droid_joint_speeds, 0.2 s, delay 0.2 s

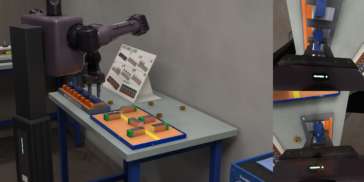R joints 98 8 -113 121 -67 -4 128, 290 1 64, 1 0 -100, -95 30 -1, 37. L joints 100 55 -119 126 -70 -7 51, 359 215 63, 0 0 -100, 96 -29 0, 37. Torso joints 790. Base. Camera -1169 -1711 744, 69 66 -28, 69 -72 0

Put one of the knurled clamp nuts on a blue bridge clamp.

[0.09, 0.52, -0.16, -0.04, 0.05, 0.05, -0.58, 0.67, -0.33, -0.92, 0.26, -0.55, 0.00, 0.00, 0.92, 0.67, 0.000, 0.000, 0.000, 0.00]
